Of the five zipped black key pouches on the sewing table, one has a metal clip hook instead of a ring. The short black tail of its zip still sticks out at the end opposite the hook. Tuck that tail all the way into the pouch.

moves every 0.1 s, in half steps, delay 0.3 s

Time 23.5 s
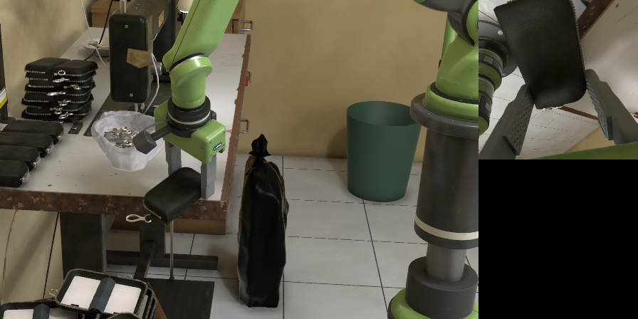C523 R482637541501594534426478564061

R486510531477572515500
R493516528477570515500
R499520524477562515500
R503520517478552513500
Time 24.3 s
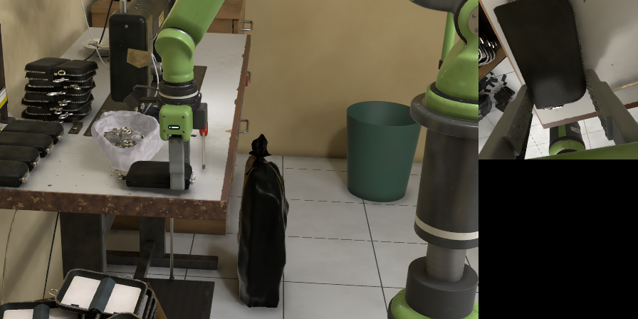C523 R478641551502600504505496600061

R502502501500500500500
hold
hold
hold
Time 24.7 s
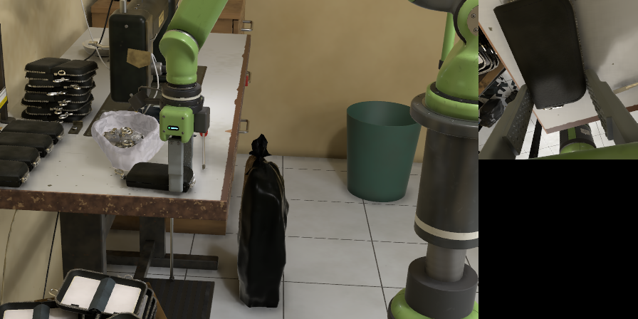C523 R478642552500600500514500599061

R500502500500500500519
hold
hold
hold
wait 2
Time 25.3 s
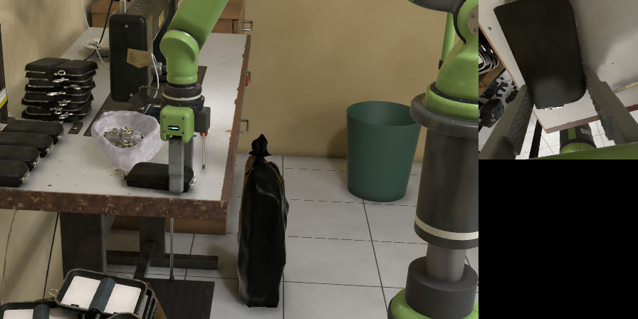C523 R478642552500600500514500599061

R500488500
R503466499
R507442499
R514422498
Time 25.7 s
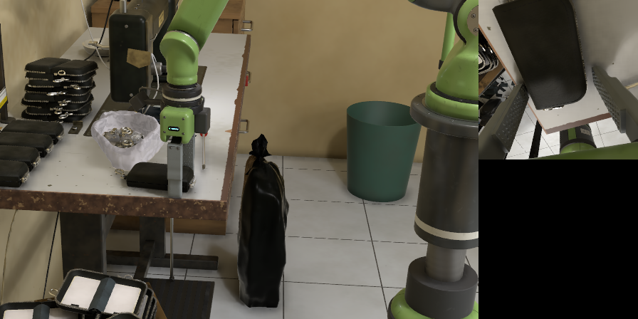C523 R478643552500600500514500599080

R519422498
R521436498
R517460497
R510482498
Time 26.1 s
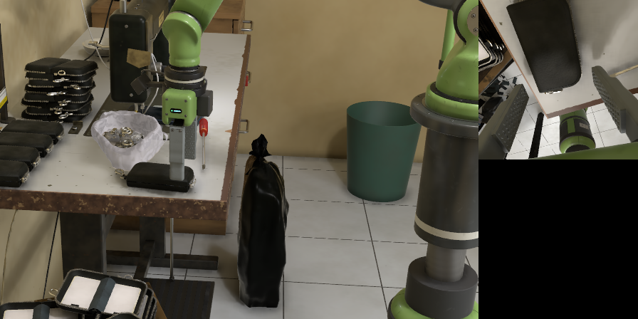C523 R479633552500600500514500599080

hold
hold
hold
hold
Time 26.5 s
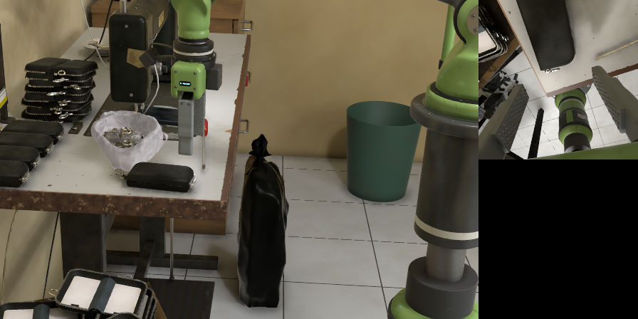C523 R482624551500600500514500599080

hold
hold
hold
hold
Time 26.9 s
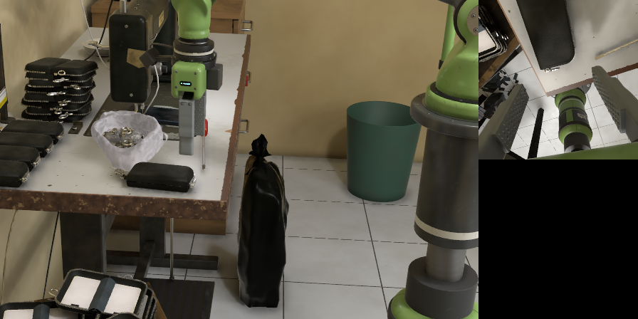C523 R482624551500600500514500599080

hold
hold
hold
hold
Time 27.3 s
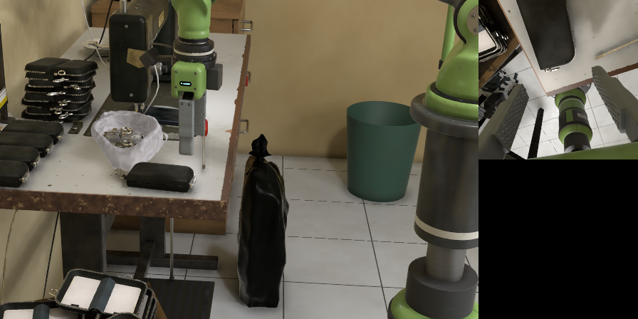C523 R482624551500600500514500599080

done
